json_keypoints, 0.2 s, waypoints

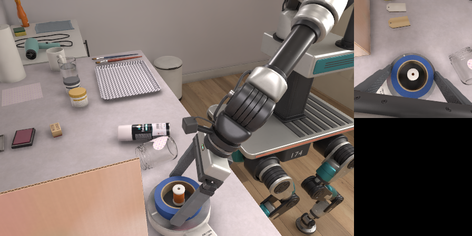R 635 388 815, 48 -16 -87, -32 -95 0, 121. Camera 783 791 1326, -29 -77 -56, -93 36 -1
{"arm": {"points": [577.5, 406.3, 918.8, 657.1, 454.3, 815.1, 612.0, 320.7, 814.6]}}

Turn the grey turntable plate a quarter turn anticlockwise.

{"arm": {"points": [578.4, 407.2, 913.1, 657.6, 454.2, 808.7, 611.5, 320.9, 809.0]}}
